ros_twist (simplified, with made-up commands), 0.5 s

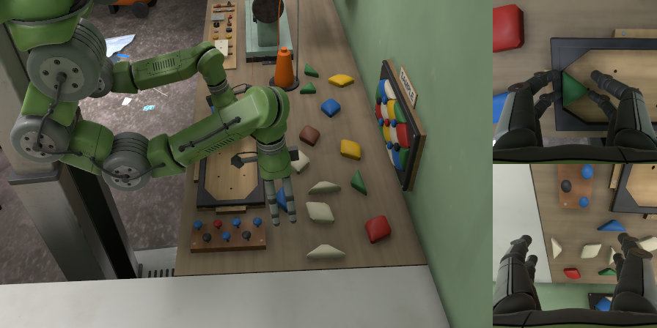R 439 -198 931, 10 0 -100, 0 100 0, 126, tips 18 -74 147, 18 74 147, -18 74 147, -18 -74 147. L 355 200 825, 24 -2 -97, -9 -100 0, 46, tips 18 31 147, 18 -31 147, -18 -30 146, -18 31 146. Base. Camera 352 -922 1704, 2 74 -68, 99 -8 -6

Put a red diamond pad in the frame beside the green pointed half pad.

right_twist: {linear: {x: 0.014, y: -0.002, z: -0.005}, angular: {x: -0.01, y: -0.02, z: -0.03}}
right_gripper: {position: 0.120}
right_thumb: {thumb_x: 0.000, thumb_y: 0.016, thumb_z: 0.000}
right_index: {index_x: 0.000, index_y: -0.016, index_z: 0.000}
right_middle: {middle_x: 0.000, middle_y: -0.016, middle_z: 0.000}
right_ring: {ring_x: 0.000, ring_y: 0.016, ring_z: 0.000}
left_twist: {linear: {x: 0.001, y: 0.001, z: 0.016}, angular: {x: 0.00, y: 0.00, z: 0.00}}
left_gripper: {position: 0.046}
left_thumb: {thumb_x: 0.000, thumb_y: 0.000, thumb_z: 0.000}
left_index: {index_x: 0.000, index_y: 0.000, index_z: 0.000}
left_middle: {middle_x: 0.000, middle_y: 0.000, middle_z: 0.000}
left_ring: {ring_x: 0.000, ring_y: 0.000, ring_z: 0.000}
cmd_vel: {linear: {x: 0.000, y: 0.000}, angular: {z: 0.000}}
